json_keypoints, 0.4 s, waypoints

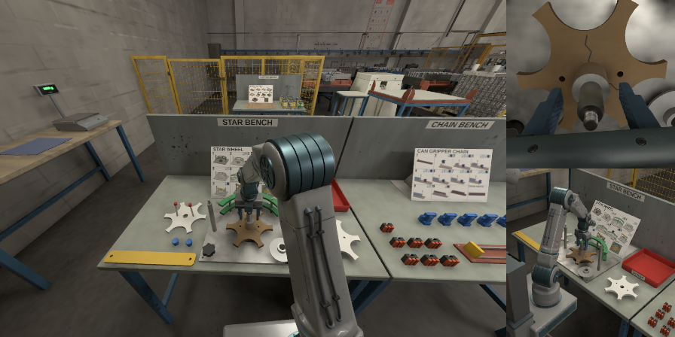R 509 128 100, 0 0 -100, -10 -99 0, 62. Base. Camera 13 145 688, 83 -6 -56, -7 -100 0
{"arm": {"points": [508.6, 127.5, 220.2, 512.6, 168.6, 100.4, 504.4, 87.3, 100.1]}, "base": [0.0, 0.0, 0.000]}

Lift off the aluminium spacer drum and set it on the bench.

{"arm": {"points": [507.8, 127.7, 198.8, 512.1, 168.8, 79.0, 503.8, 87.5, 78.7]}}
